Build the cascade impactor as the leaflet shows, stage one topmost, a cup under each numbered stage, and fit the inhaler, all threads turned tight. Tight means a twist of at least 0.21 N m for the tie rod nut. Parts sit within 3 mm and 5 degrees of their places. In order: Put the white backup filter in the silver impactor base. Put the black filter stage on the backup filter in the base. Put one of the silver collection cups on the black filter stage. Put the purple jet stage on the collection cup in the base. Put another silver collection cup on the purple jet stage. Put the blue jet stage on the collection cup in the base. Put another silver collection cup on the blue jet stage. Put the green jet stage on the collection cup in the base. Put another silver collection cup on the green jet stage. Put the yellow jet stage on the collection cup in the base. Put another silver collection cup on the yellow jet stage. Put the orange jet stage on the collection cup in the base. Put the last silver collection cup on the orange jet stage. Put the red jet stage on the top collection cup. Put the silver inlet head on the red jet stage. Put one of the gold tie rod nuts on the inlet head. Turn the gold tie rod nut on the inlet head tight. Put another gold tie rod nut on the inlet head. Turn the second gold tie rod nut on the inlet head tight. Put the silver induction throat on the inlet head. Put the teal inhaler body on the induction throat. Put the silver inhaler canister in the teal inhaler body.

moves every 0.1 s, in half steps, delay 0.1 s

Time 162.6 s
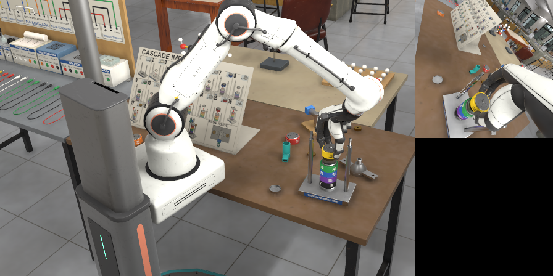C531 R584728597502600501471499596048t521531676i534602678m509601678r485560580l469560572e514606573

hold
R496498500
hold
hold
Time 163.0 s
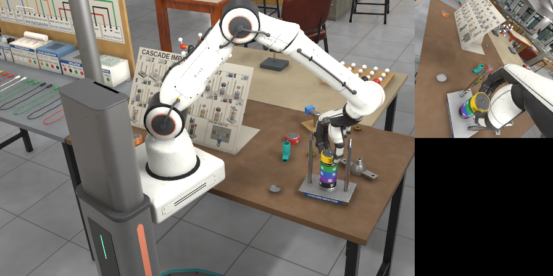C531 R584730596500600500470500595048t521531676i534602678m509601678r485560580l469560572e514607574

R498502500
R498508500
R498510500
R498508500
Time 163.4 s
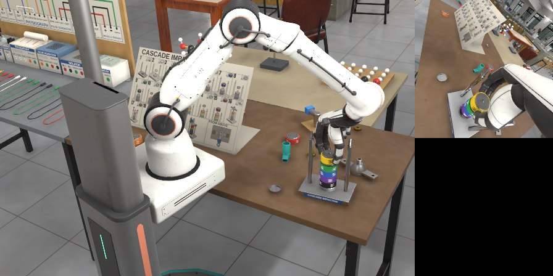C531 R584732596500600500470500595048t521531676i534602678m509601678r485560580l469560572e515608573

R498506500
R498504500
R498502500
hold
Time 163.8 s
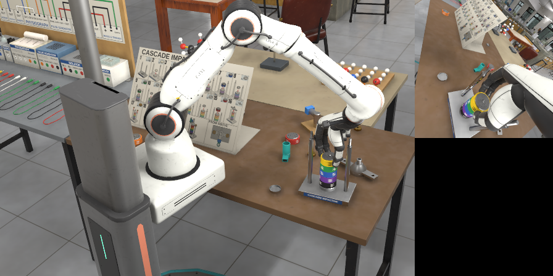C531 R584733596500600500470500595048t521531676i534602678m509601678r485560580l469560572e516608573

hold
R498498500t500507499i500496499m500496499
R498496500t500499500i500499500m500499500
Ri500501500m500501500
R498492500t500499500i500502500m500502500
R498468500t500499500i500503500m500503500
R496446502t500498500i500503500m500503500
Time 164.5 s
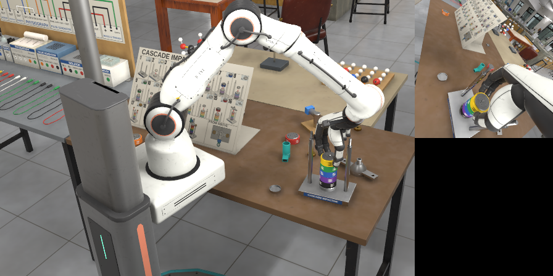C531 R584731596500600500470501595053t521529676i534604678m509603678r485560580l469560572e514607574

R493450516r500499501l500499501
R488468531500496502500t500503500i500497500m500497500r500497514l502496512
R476490561500488502500t500503500i500498500m500499500
R468504582500484500500t501507499i500496499m500497499r500499509l501498508
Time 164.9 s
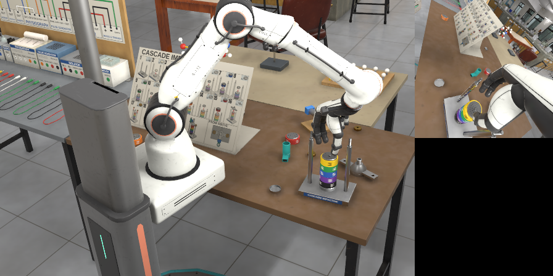C531 R581723603500600500466500594051t521530676i534603678m509603678r486557591l470556582e510604577

R463512596500482500500t500503500i500496500m500497500r500500503l500500503
R463514598502482500500t500503500i500498500m500498500r501500500l500500501
R461518600502484500500t500499501r500500501
R460520596502484500500t500501500i500499500m500499500
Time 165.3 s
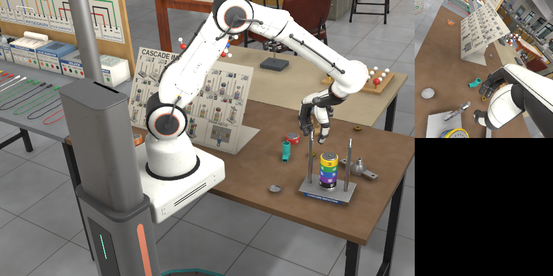C531 R574727625500600499454501589046t522533676i534600678m509601678r486557593l470555585e510604586

R460520596502484500500t500507499i499496499m500496499r500500497l501500498
R462520596502486500500t500502500i500499500m500499500r500499500l501500500
R462520596502486500500t500499500r500500501
R462522596504484500500l500500501
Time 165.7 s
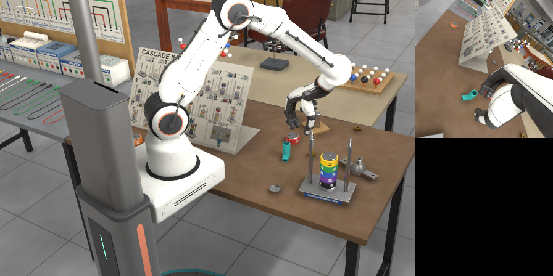C531 R565732649499600498443501582043t521535676i534599678m509599678r486557593l470555584e510606596

R462522596504484498500
R459522597502484498500
R462520596502484500500
R462520594504484500500
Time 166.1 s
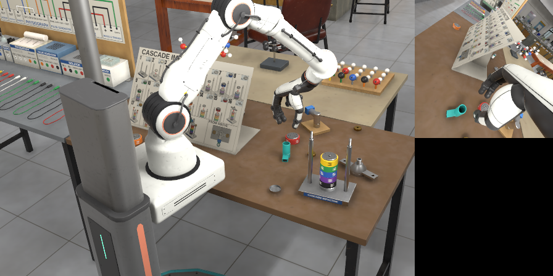C531 R557737667500600498434501575044t521534676i534599678m509599678r486557594l470555584e511610608

R462520596504484500500
R462520594504484500500
R462520594504484500500
R462520596504484498500
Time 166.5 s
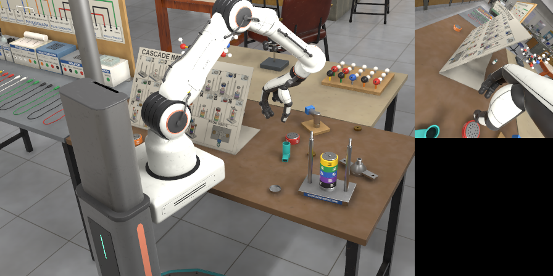C531 R549742689499600499425500566044t521534676i534599678m509599678r486557594l470555584e511618620

R462520596502484498500
R462520594502484500500
R462520596504484500500
R462518594504484498500
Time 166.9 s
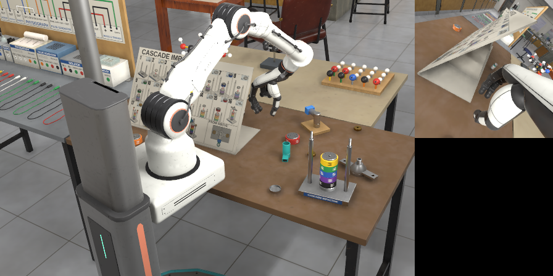C531 R540747710500600498417501556044t521534676i534599678m509599678r486557594l470555584e510629633

R458518593504484500500
R456518591504484500500
R450516589502486498500
R442512582502488498500
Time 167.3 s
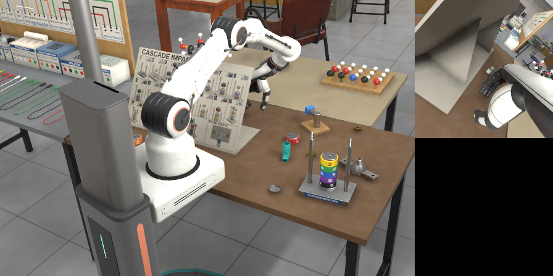C531 R529751733500600498410501544044t521534676i534599678m509599678r486557594l470555584e506644646

R439512566504492500500
R440512552504496500500
R462520530
R483526513
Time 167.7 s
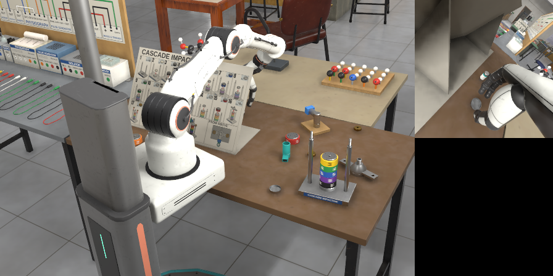C531 R518755743501600498409501541044t521534676i534599678m509599678r486557594l470555584e501652652

R498518500
hold
hold
hold
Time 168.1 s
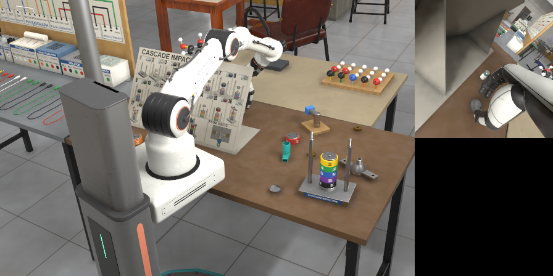C531 R518757743500600499409501541044t521534676i534599678m509599678r486557594l470555584e501653652

hold
hold
R500498496
R502498494
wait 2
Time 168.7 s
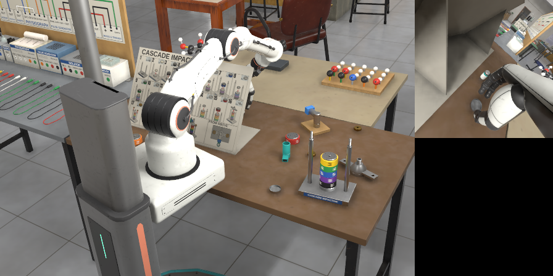C531 R518757743500600500409500541044t521534676i534599678m509599678r486557594l470555584e502653652

hold
R500520498
R500542498t500502500i500498500m500498500
R498540498t500508500i500492500m500492500
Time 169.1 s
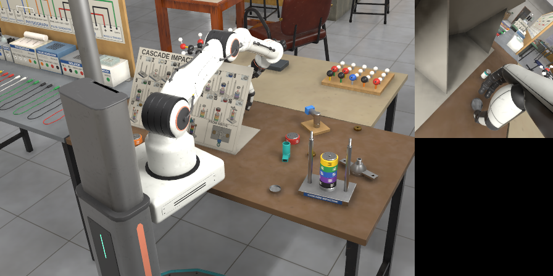C531 R518762743500600499409501541044t521534676i534599678m509599678r486557594l470555584e502656653

R500522498t500511500i500488500m500489500
R500508498t500510500i500488500m500488500
Rt500499500i499499500m500501500
Rt500504499i499499499m500501499r500500497l500500498
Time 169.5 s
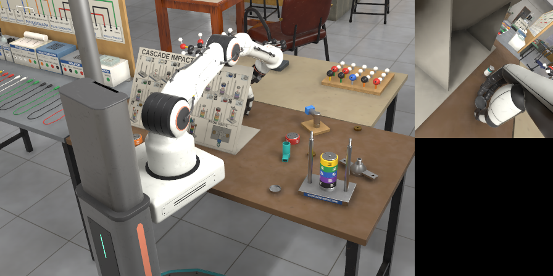C531 R518765743500600500409500541032t521538677i534592679m509591679r486557594l470555584e502658653

Rt501505498r500500496l501500496
Rt501508498i500496499m500496499r500500496
Ri499495499r500500496l501501496
Rr500500496l501501496
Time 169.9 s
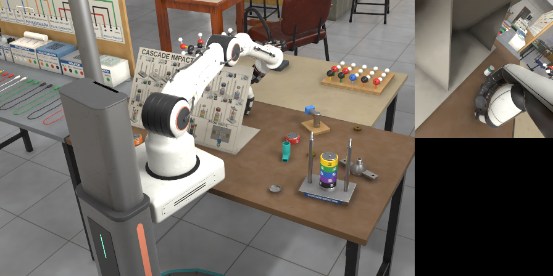C531 R518765743500600500409500541033t521539676i534593678m509592678r486557589l470556580e502658653

hold
Rr500501496l500501497
hold
R500498496
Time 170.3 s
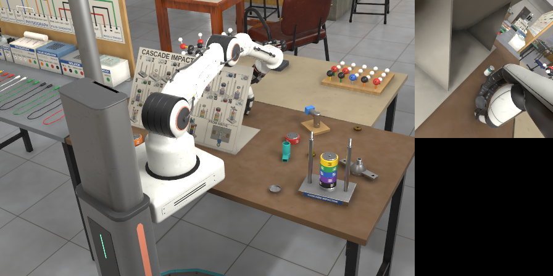C531 R518765743500600500409500541032t521539676i534593678m509592678r486558585l470557576e502658653

R502482494r499502498l500501499
R509460493
R531444482500506500500
R554440470500510500500
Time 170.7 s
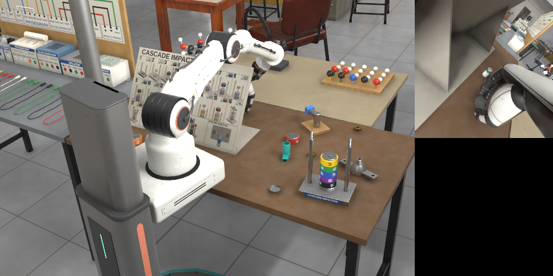C531 R521758742501600500410501543032t522539676i534593679m509592678r486559583l469558575e503652651

R567440456500512502500
R568436448500514502500
R562432440500518500500
R552426435498520500500
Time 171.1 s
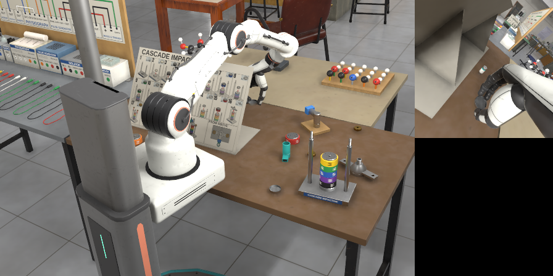C531 R537743730500600501416500554032t522539676i534593679m509592678r486559583l469558575e508640643

R545424431498520500500
R539426430498520500500
R535424428498522500500
R535424428498524500500
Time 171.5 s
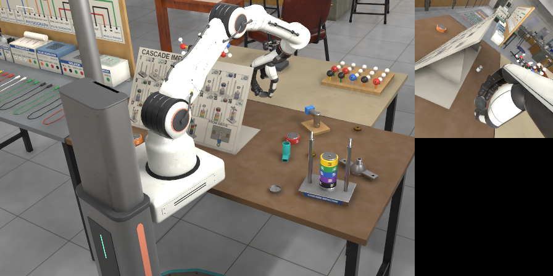C531 R544728716501600501425500566032t522539676i534593679m509592678r486559583l469558575e507622630

R533424426498524502500
R531424426498522502500
R529424424498522502500
R525426426498522500500
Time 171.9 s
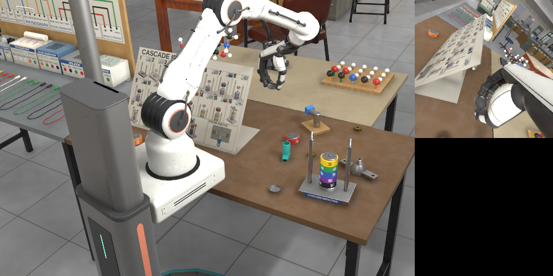C531 R551712701500600501438499578032t522539676i534593679m509592678r486559583l469558575e503608616

R519426421496522500500
R509430422496520502500
R502442434498514502500
R499456450498508500500
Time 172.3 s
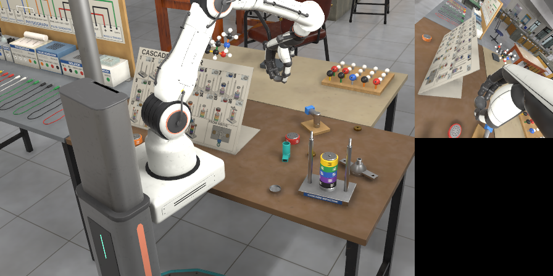C531 R554697684500600501450499587032t522539676i534593679m509592678r486559583l469558575e495598603

R498478474
hold
hold
R500498500
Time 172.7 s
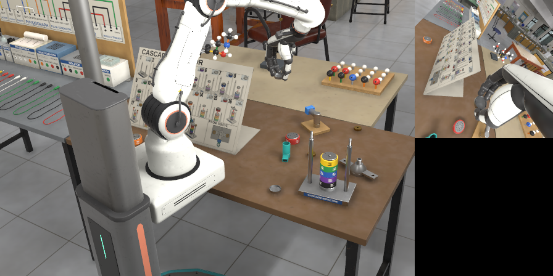C531 R554695681500600500451500587032t522539676i534593679m509592678r486559583l469558575e493597601

hold
B497494500
B491484500
B485473499
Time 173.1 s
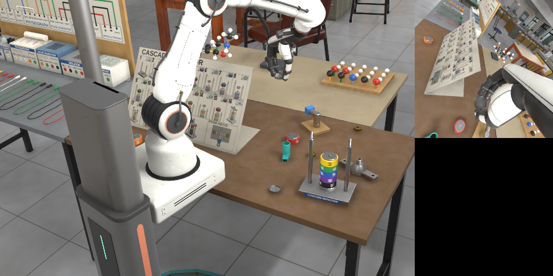C531 R555695679500600499451501587032t522539676i534593679m509592678r486559583l469558575e494597598

B480464499
B475455499
B472450499
B470446499
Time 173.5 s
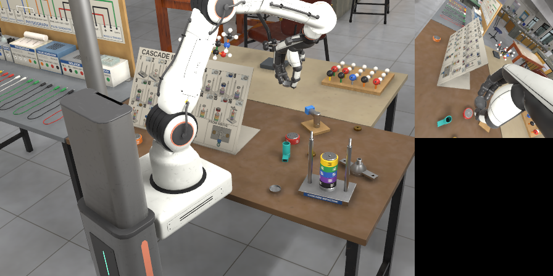C531 R561695657500600500451500587032t522539676i534593679m509592678r486559583l469558575e500597578

B468444499
B469445499
B472450499
B475455499
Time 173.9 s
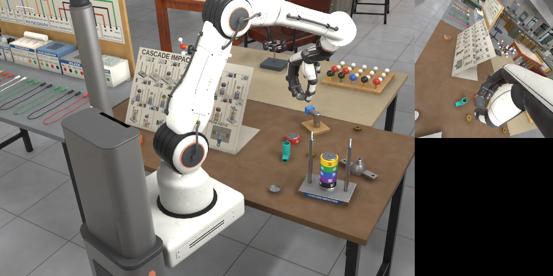C531 R569695631500600500452500588032t522539676i534593679m509592678r486559583l469558575e508597551

B479462499
B484471499
B490482499
hold
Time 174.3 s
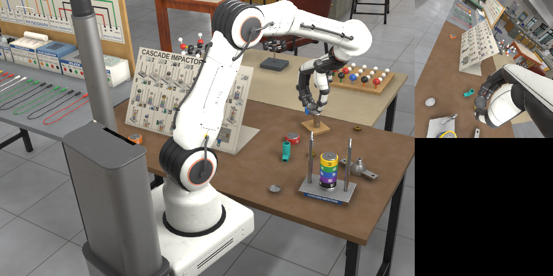C531 R574695615500600500452500588032t522539676i534593679m509592678r486559583l469558575e512597537

hold
hold
hold
hold
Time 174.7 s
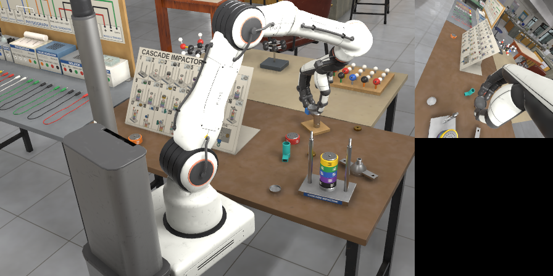C531 R574695616500600500452500588032t522539676i534593679m509592678r486559583l469558575e512597537

hold
hold
R509520479500504500500
R523542455500508500500
R532560440500514500500
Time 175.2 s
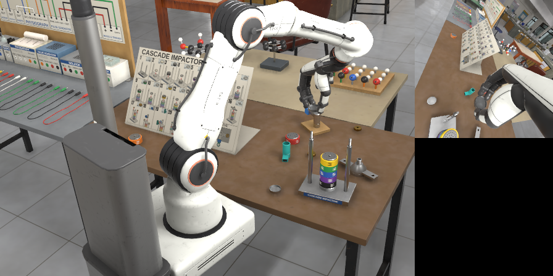C531 R575698613500600499454501589032t522539676i534593679m509592678r486559583l469558575e513597536

R534568438500516500500
R532576438500518500500t499506499i500495499
R526578444500518498500
R513568463500514498500
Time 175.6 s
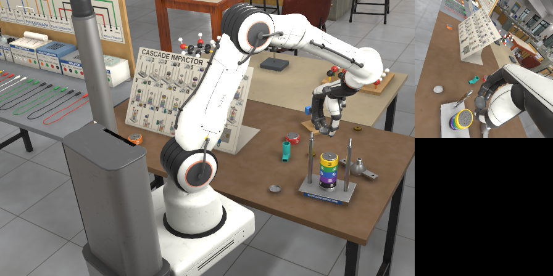C531 R583716599499600500467500594033t521538677i534592678m509592678r486559583l469558575e519599533

R503556480500508498500
R501530492
R498508498t501507499
hold
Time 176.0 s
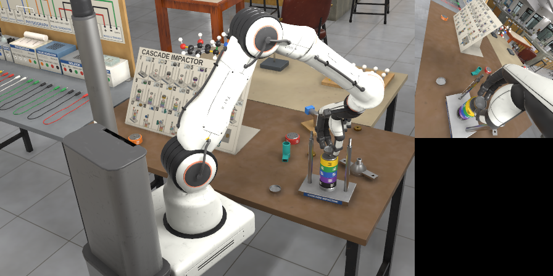C531 R584724596499600500470500595033t520538677i534592678m509592678r486559583l469558575e521601533

hold
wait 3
R498498500
Rt502507499
hold
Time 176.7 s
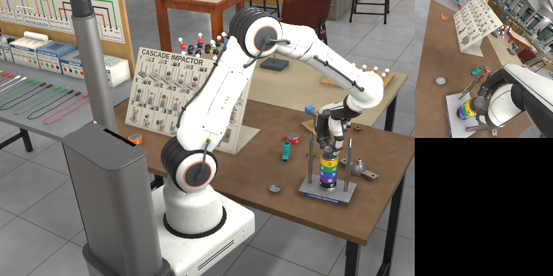C531 R584724597500600500470500595033t521538677i534592678m509592678r486559583l469558575e521601533

hold
R498504498
R498510498500502500500
R498512498
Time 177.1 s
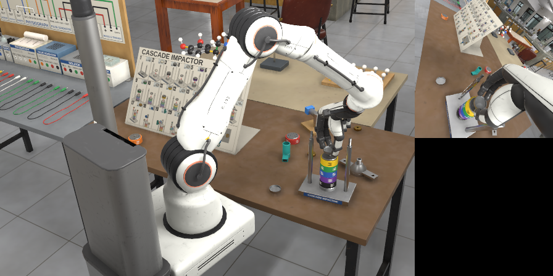C531 R584725597500600500471500596032t522538677i534592678m509592678r486559583l469558575e521601533

R498508500
R498506500
R498504498
hold
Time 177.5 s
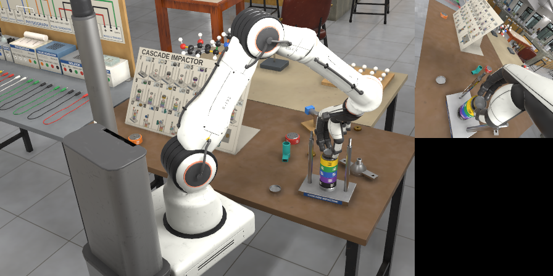C531 R584727597500600500471500596033t522538677i534592678m509591678r486559583l469558575e522602534

hold
hold
R498496498t500504499i500498499m500499499
Rt500501500i500499500m500499500
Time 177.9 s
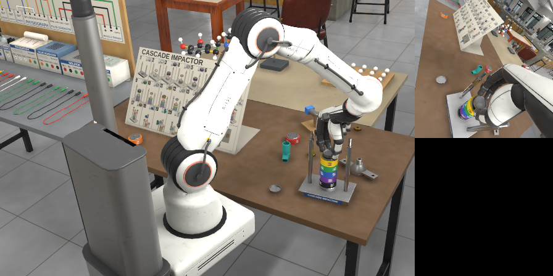C531 R584727597500600500471500596033t522538677i534592678m509591678r486559583l469558575e522602534

R498496500t500499500i500501500m500501500
R498490500t500498500i500502500m500502500
R498466502t500498500i500503500m500503500
R494438506t500501500i499500500m500500499
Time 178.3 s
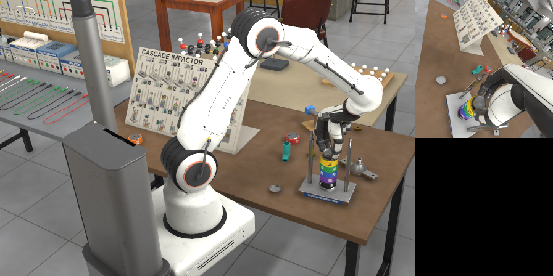C531 R584726597500600500471500596036t522536677i534594678m509593678r486559583l469558575e521601533

R476422522t500496500i499505500m500505500r500498504l501498503
R459420541t500492499i500510499m500510500r501497505l501498505
R438432554498502500500t500488500i500513500m500514501r501497505l500500505
R426450555500504500500t500492500m500510500r500498504l500500504
